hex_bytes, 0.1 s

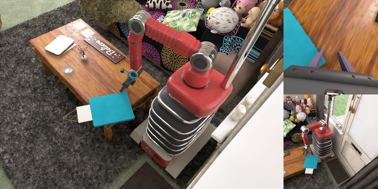R -49 1439 1149, -33 93 17, 46 0 89, 62. Camera 1871, 5 80 60, 100 -7 0

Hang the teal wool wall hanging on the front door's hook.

84D82178F800800800843
